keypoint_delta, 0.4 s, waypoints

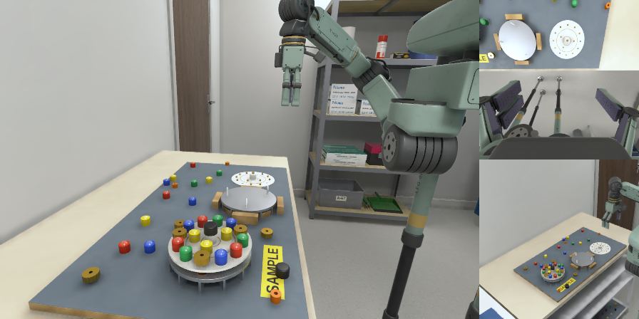R 141 51 732, 0 100 0, 14 0 99, 120. Base. Camera 315, 1 28 96, 100 -2 0

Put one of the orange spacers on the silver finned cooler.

R466534537499499546500499454 B500500500
